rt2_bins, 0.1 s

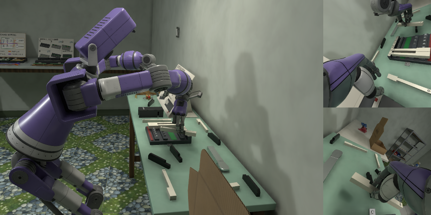R 518 -89 918, -5 -13 -99, -41 -90 14, 8, tips 16 33 125, 24 56 126, 7 57 125, -10 43 56. L 498 305 971, 0 0 -100, -77 64 0, 27, tips 15 -26 124, 24 -68 125, 6 -68 125, -10 -40 66. Base. Camera 192 -1229 1415, 19 93 -32, 98 -18 5

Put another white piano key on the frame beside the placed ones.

0 126 135 128 129 128 98 255 128 128 128 128 128 128 128 128 128 128 128 128 128 128 128 128 128 128 183 128 128 128 128 128 128 128 128 128 128 128 128 128 128 128
